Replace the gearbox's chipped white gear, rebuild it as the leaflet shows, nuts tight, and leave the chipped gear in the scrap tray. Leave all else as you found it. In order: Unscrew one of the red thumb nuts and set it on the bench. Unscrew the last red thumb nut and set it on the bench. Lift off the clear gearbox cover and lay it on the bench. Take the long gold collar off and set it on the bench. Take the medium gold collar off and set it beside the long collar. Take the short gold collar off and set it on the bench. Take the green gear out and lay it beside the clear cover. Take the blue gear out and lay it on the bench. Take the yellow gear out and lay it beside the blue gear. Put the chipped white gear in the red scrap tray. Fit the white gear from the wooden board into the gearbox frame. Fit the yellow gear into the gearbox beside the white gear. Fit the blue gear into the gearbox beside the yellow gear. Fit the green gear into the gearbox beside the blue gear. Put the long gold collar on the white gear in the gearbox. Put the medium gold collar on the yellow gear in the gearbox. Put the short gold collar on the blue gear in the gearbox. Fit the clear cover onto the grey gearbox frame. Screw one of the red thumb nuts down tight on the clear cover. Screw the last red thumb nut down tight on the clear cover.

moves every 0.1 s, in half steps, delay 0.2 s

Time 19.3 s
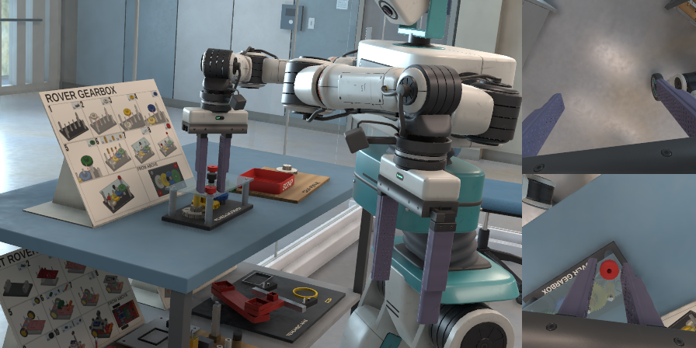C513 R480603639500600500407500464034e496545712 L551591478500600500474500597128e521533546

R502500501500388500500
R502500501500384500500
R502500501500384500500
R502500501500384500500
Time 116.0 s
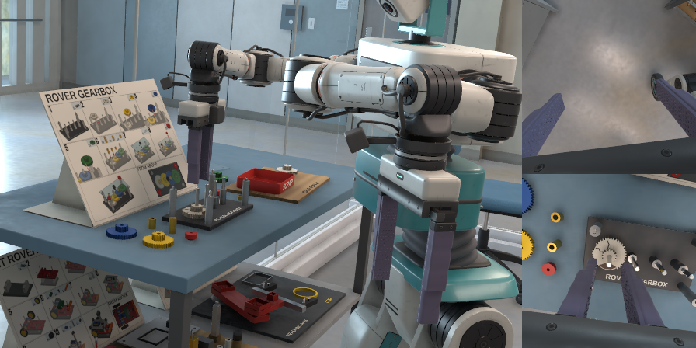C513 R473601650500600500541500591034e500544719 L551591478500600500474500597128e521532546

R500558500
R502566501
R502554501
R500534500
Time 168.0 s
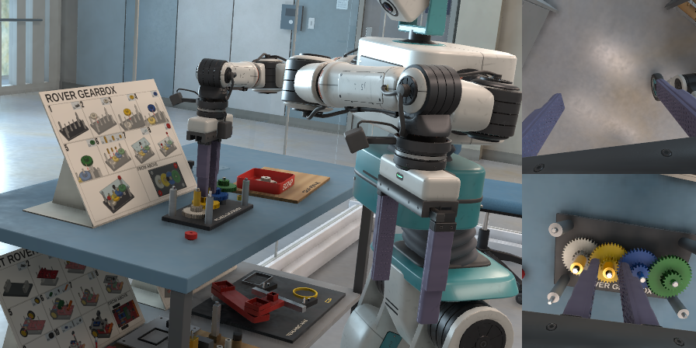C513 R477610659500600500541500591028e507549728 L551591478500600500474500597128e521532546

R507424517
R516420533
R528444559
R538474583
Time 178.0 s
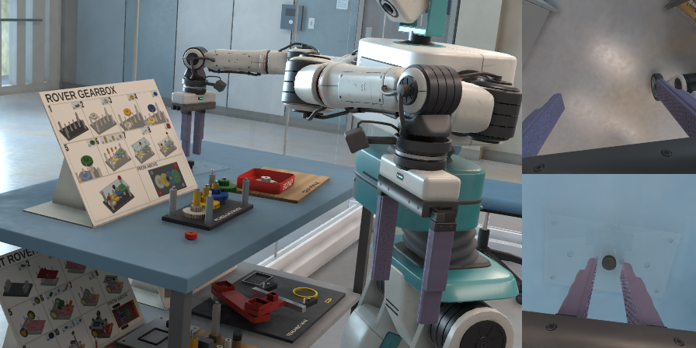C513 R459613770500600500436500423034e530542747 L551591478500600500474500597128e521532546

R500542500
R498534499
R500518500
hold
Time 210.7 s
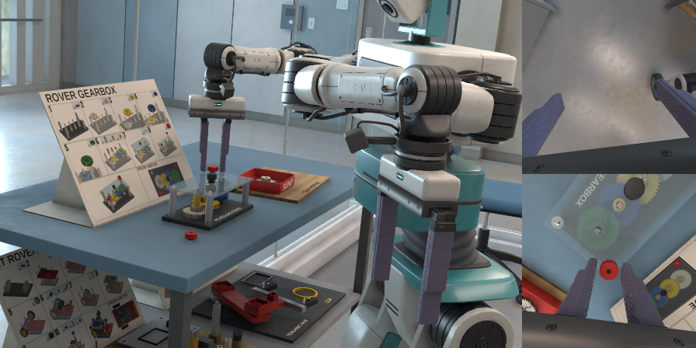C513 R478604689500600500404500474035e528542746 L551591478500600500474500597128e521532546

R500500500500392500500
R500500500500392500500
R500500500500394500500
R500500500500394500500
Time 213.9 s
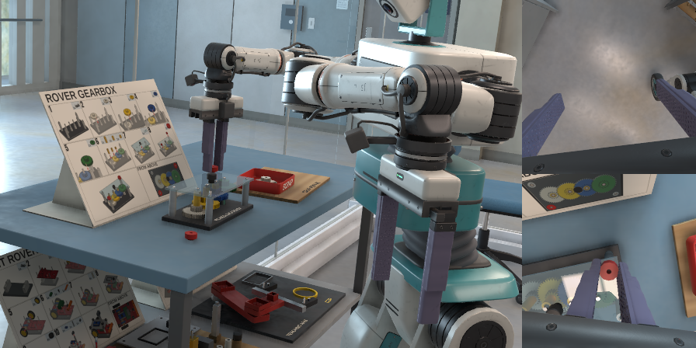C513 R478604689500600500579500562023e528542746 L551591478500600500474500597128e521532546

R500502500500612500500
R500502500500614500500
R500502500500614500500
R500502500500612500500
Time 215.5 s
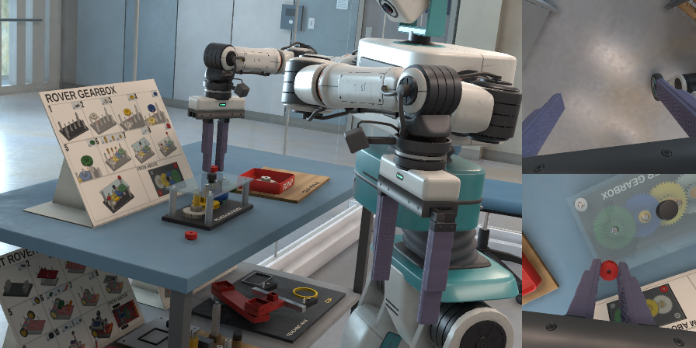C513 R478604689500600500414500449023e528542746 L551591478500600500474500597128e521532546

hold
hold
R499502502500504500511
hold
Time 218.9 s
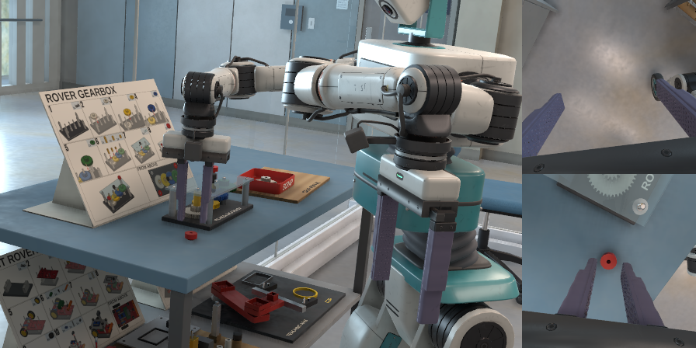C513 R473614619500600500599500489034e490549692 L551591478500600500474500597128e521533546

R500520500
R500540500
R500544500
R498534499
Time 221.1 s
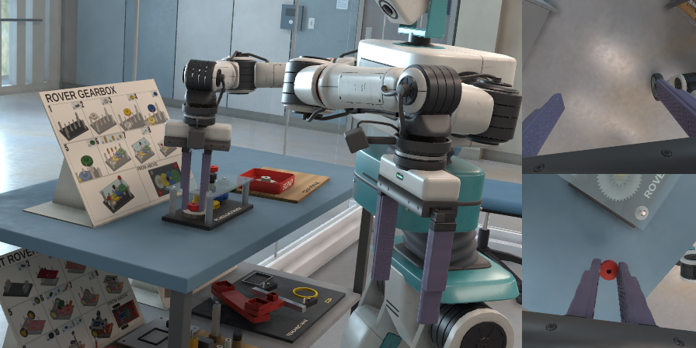C513 R473605620500600500600500504023e489546693 L551591478500600500474500597128e521533546

R513466532500392500500
R513486532500390500500
R512496533503388499500
R512502533503388499500
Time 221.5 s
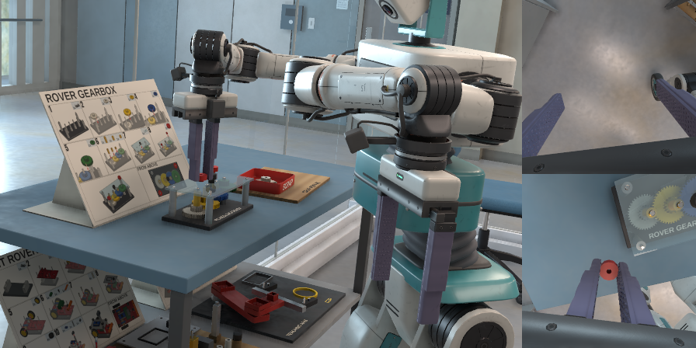C513 R476593627499600499569501572023e490540699 L551591478500600500474500597128e521533546

R512502533500388500500e512494533
R513500532500388500500e513494532
R513502532501390498500
R510516523503394499500
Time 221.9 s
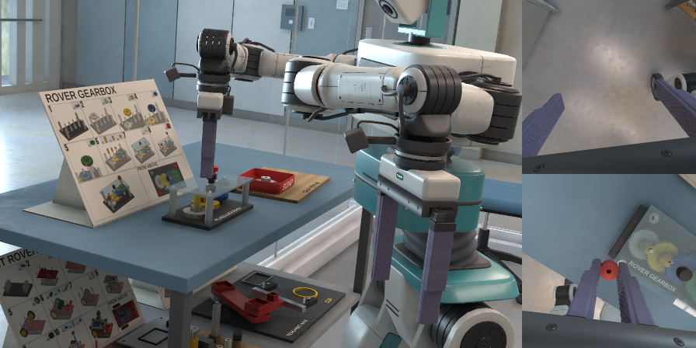C513 R478593634500600499490500600023e493540706 L551591478500600500474500597128e521532546

R505526516502402501500
R503528508500426500500
R501524503500454500500
R500514500500478500500
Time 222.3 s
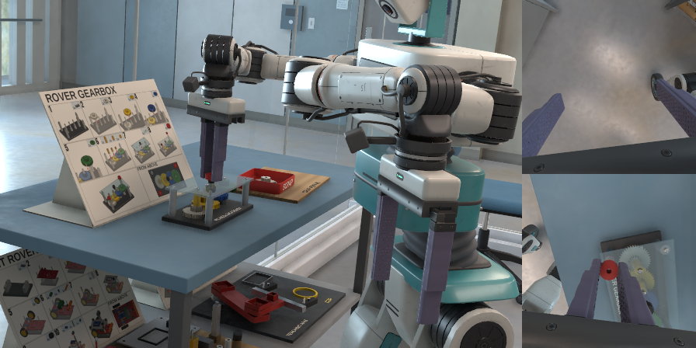C513 R480597639500600500424500565023e495542711 L551591478500600500474500597128e521532546

R500504500500492500500
hold
hold
R500506500
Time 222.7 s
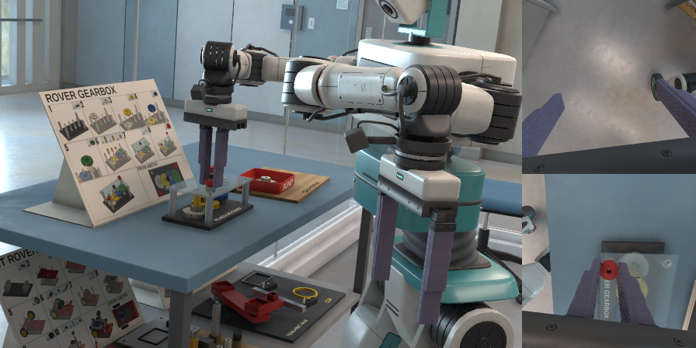C513 R480600639500600500415500552023e495543711 L551591478500600500474500597128e521532546

R500512500
R500514500
R500514500
R500510500
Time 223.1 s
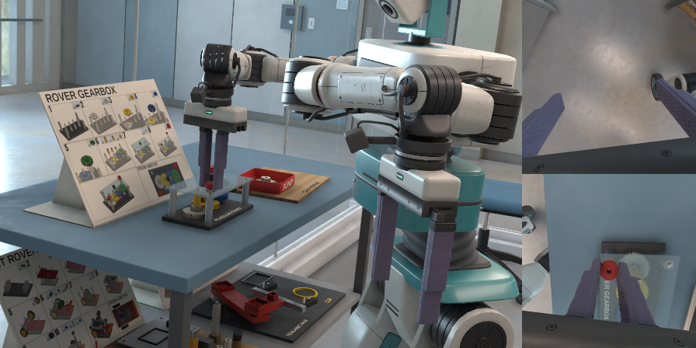C513 R480601639500600500415500552023e496544711 L551591478500600500474500597128e521532546

hold
hold
R500500500500550500500
R500500500499600502500
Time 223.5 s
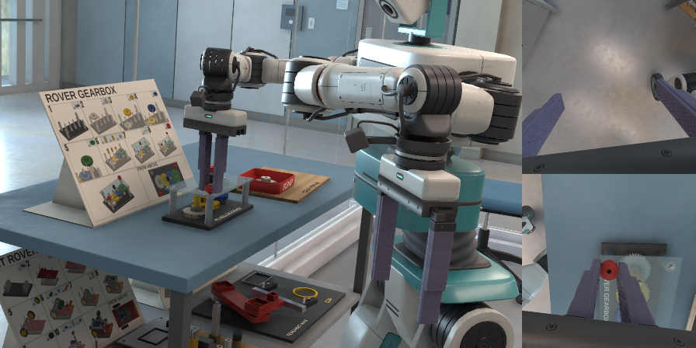C513 R480603639500600500415500552023e496545712 L551591478500600500474500597128e521532546

R500500500500614500500
R500500500500614500500e500496500
R500500500500616500500
R500500500500616500500
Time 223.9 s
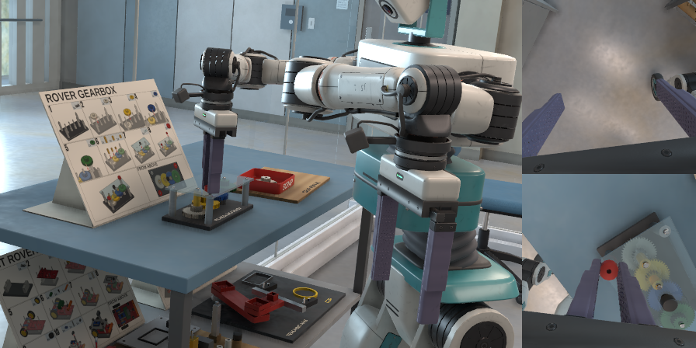C513 R480603639500600500469500595023e496545712 L551591478500600500474500597128e521532546

R500500500500616500500
R500500500500616500500
R500500500500616500500
R500500500500616500500
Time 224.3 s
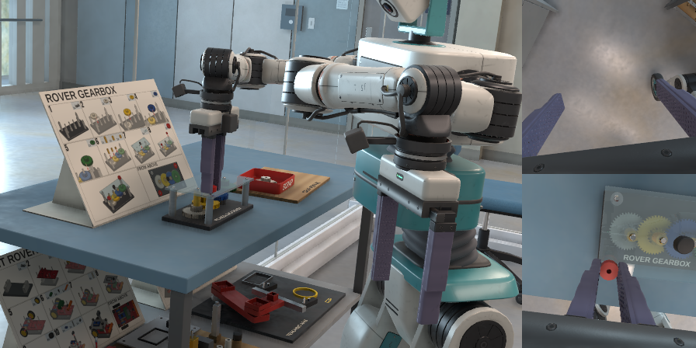C513 R480603639500600500554500584023e496545712 L551591478500600500474500597128e521532546

R500500500500618500500
R500500500500618500500e501498503
R500500500500616500500
R500500500500616500500
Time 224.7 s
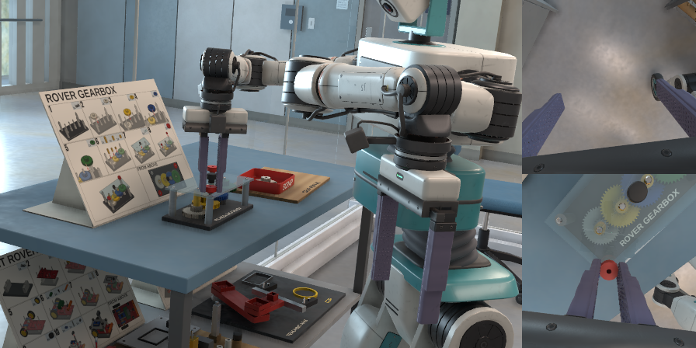C513 R480603639500600500599500510023e496546711 L551591478500600500474500597128e521532546

R500500500500616500500
R500500500500616500500
R500500500500616500500
R500500500500616500500e500500500
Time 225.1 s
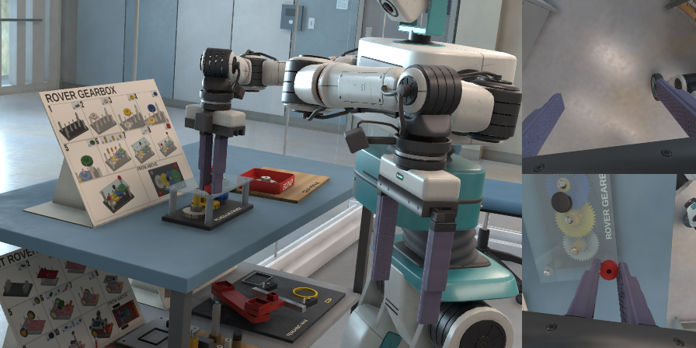C513 R480603639500600500571500429023e496547712 L551591478500600500474500597128e521532546

R500500500500616500500
R500500500500618500500
R500500500500618500500
R500500500500616500500
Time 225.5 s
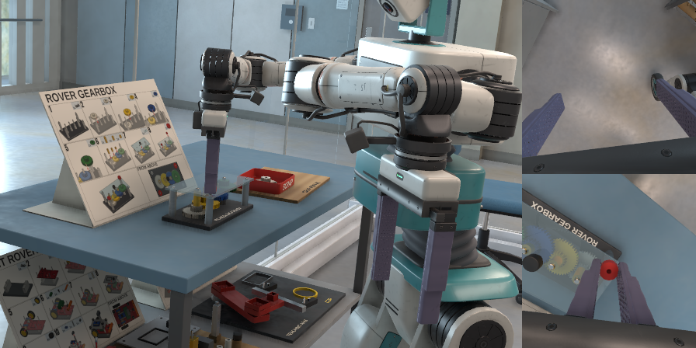C513 R480603639500600500489500401023e496547711 L551591478500600500474500597128e521532546

R500500500500616500500e500500500
R500500500500612500511
R500500500500584500500
R500500500500544500500
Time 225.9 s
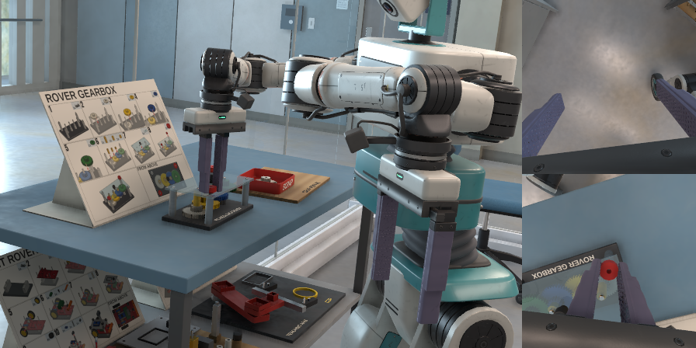C513 R480603639500600500416500446023e496548711 L551591478500600500474500597128e521532546

R500500500500476500500
R500500500500414500500
R500500500500388500500
R500500500500384500500
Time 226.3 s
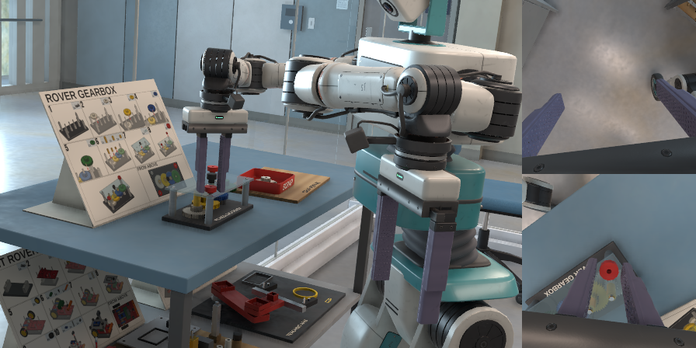C513 R480603639500600500412500453034e496548711 L551591478500600500474500597128e521532546

R500500500500384500500e499490502
R500500500500384500500
R500500500500384500500
R500500500500384500500
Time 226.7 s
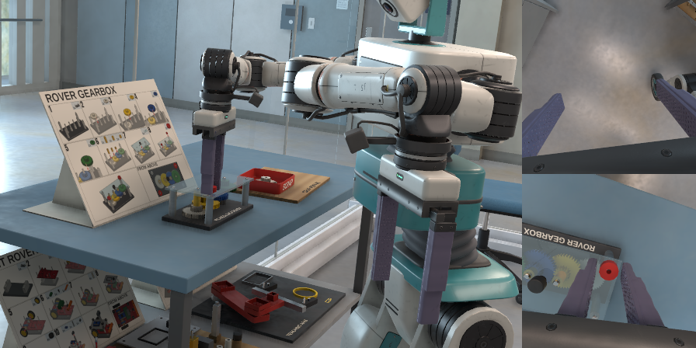C513 R480603639500600500480500402034e496547711 L551591478500600500474500597128e521532546

R500500500500384500500
R500500500500384500500
R500500500500384500500
R500500500500384500500
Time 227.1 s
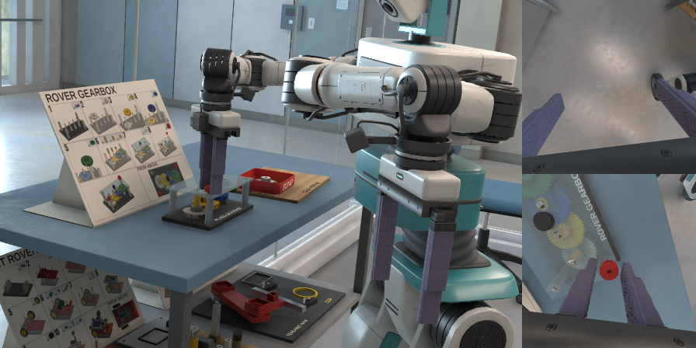C513 R480603639500600500564500423034e496547711 L551591478500600500474500597128e521532546

R500500500500384500500
R500500500500384500500
R500500500500382500500e501494503
R500500500500382500500
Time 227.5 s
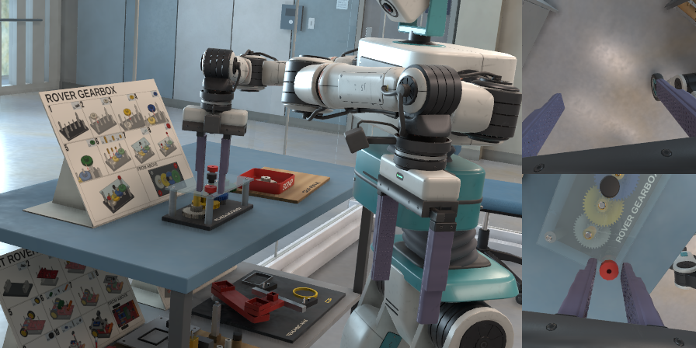C513 R480603639500600500600500501034e496546711 L551591478500600500474500597128e521532546

R500500500500384500500
R500500500500384500500
R500500500501384498500
R500500500500384500500
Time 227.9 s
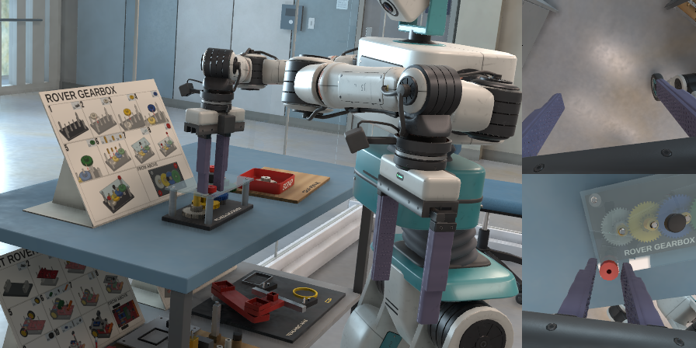C513 R480603639500600500561501579034e496546712 L551591478500600500474500597128e521532546

R500500500500384500500
R502500501502384501500
R500500500502384501500e498492499
R500500500500388500466
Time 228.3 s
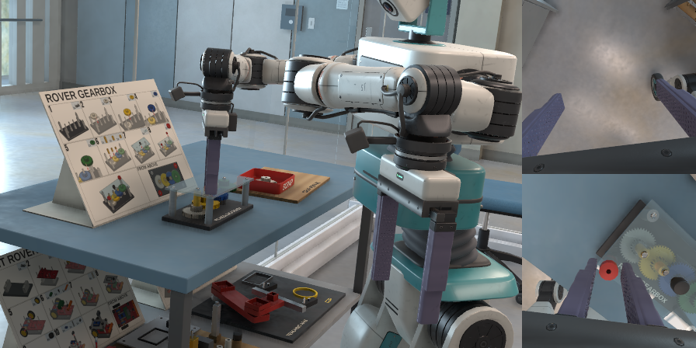C513 R480603639500600500477500597034e496546712 L551591478500600500474500597128e521532546

R500500500500416500500
R500500500500456500500
R500500500500524500500
R500500500500586500500
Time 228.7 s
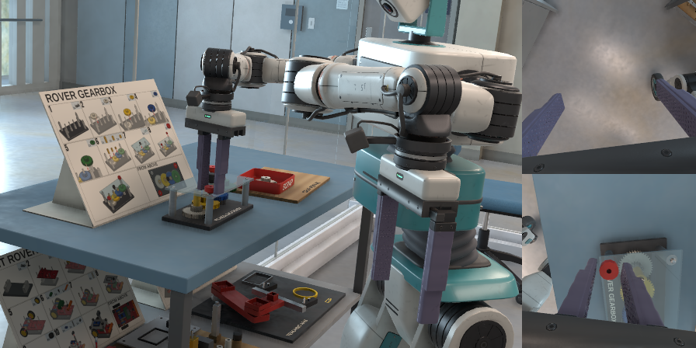C513 R480603639500600500419500559034e496545712 L551591478500600500474500597128e521532546

R500500500500612500500
R500500500500616500500
R500500500500616500500e500498500
R500500500500616500500
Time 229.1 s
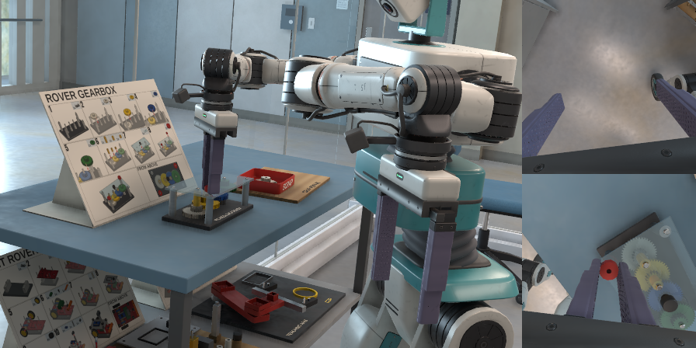C513 R480603639500600500469500595024e496545712 L551591478500600500474500597128e521532546

R500500500500618500500
R500500500500618500500
R500500500500616500500
R500500500500616500500e501500503
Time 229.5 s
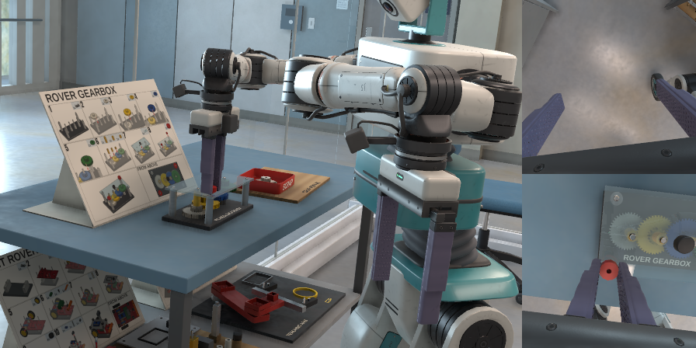C513 R480603639500600500555500584024e496545712 L551591478500600500474500597128e521532546

R500500500500616500500
R500500500500616500500
R500500500500616500500
R500500500500616500500
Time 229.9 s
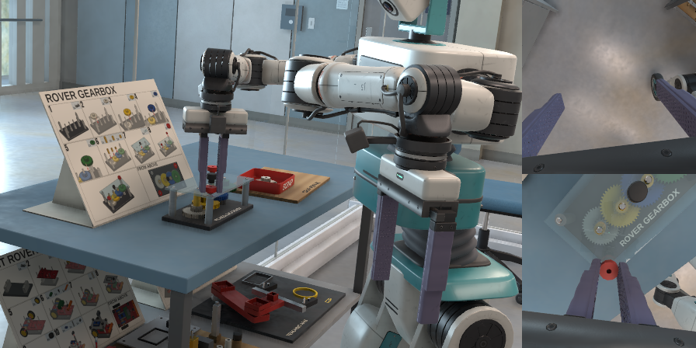C513 R480603639500600500599500510024e496546711 L551591478500600500474500597128e521532546

R500500500500616500500e500496504
R500500500500618500500
R500500500500618500500
R500500500499616502500
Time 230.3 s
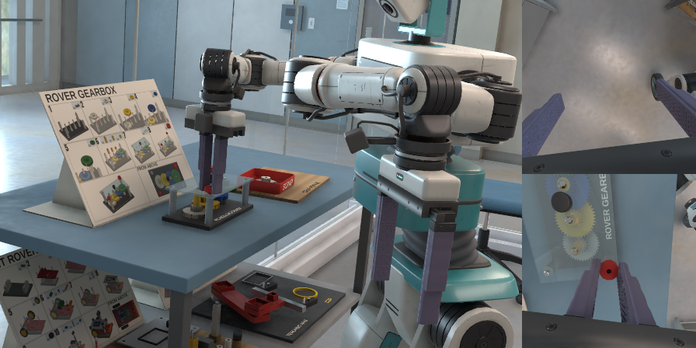C513 R480603639500600500570500429024e496546711 L551591478500600500474500597128e521532546

R500500500500616500500
R500500500500616500500
R500500500500616500500
R500500500500616500500
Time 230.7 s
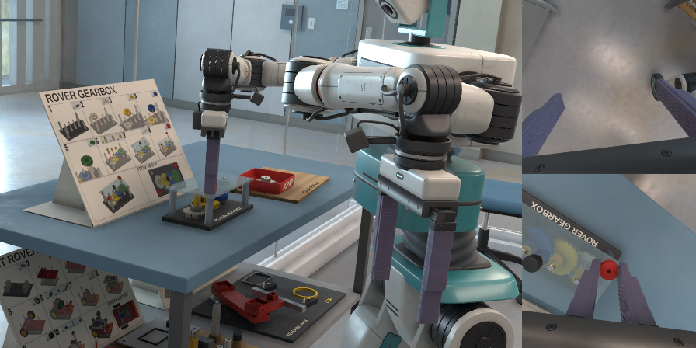C513 R480603639500600500489500401024e496547711 L551591478500600500474500597128e521532546

R500500500500616500500
R500500500500612500510
R500500500500586500500
R500500500500554500500
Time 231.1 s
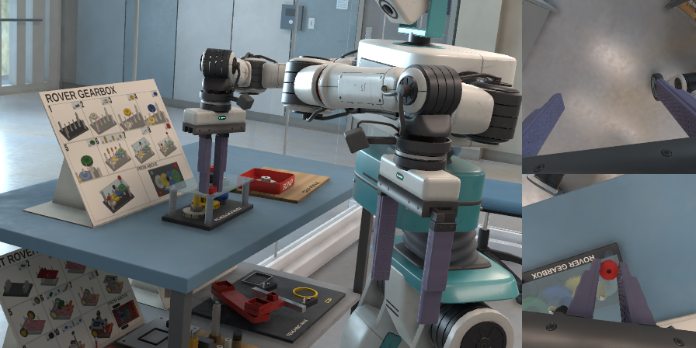C513 R480603639500600500416500446024e496548711 L551591478500600500474500597128e521532546

R500500500500524500500
R500502500500506500500
hold
hold
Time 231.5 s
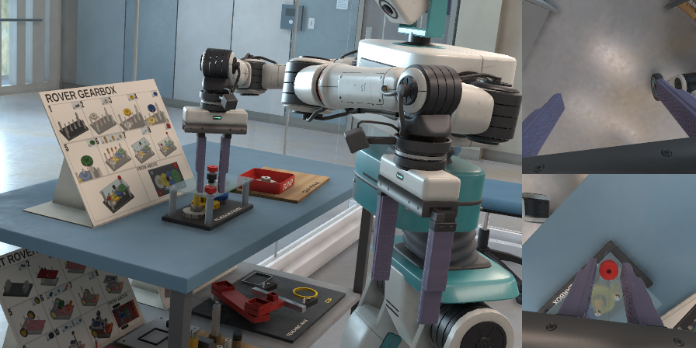C513 R480603639500600500402500478034e496549711 L551591478500600500474500597128e521532546

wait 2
R500500500500450500500e500492500
R500500500500402500500
R500498500500386500500
R500500500500384500500
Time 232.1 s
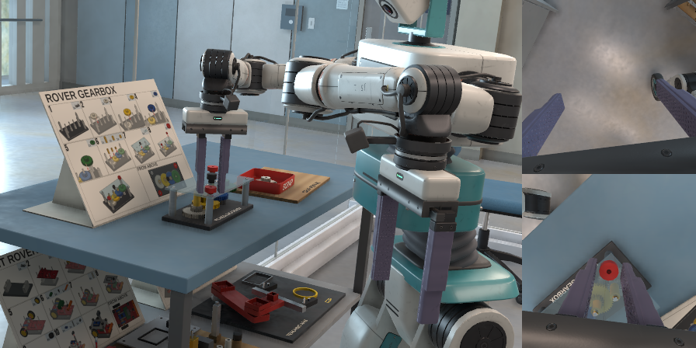C513 R480603639500600500407500463034e496548711 L551591478500600500474500597128e521532546

R500500500500384500500
R500500500500384500500
R500500500500382500500
R500500500500382500500
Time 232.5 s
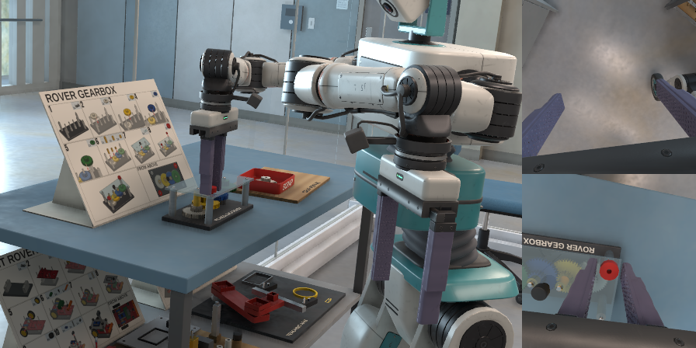C513 R480603639500600500469500405034e496548711 L551591478500600500474500597128e521532546

R500500500500384500500e500488504
R500500500498384499500
R500498500498384499500
R500500500500384500500
